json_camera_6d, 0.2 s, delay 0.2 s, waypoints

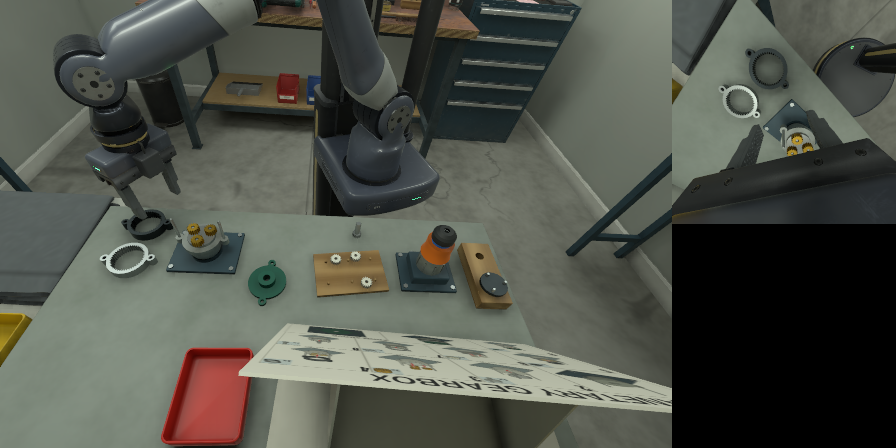R -326 -46 552, -7 66 75, 48 -64 61, 65. Base. Camera 522, 7 -66 -75
{"arm": {"position": [-0.326, -0.046, 0.552], "rotation": [-0.875, -0.399, 0.275, 0.480, -0.635, 0.605], "gripper": 0.065}, "base": [0.000, 0.000, 0.000]}

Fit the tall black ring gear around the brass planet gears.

{"arm": {"position": [-0.395, -0.031, 0.606], "rotation": [-0.853, -0.429, 0.296, 0.517, -0.620, 0.590], "gripper": 0.085}, "base": [0.001, 0.000, 0.001]}
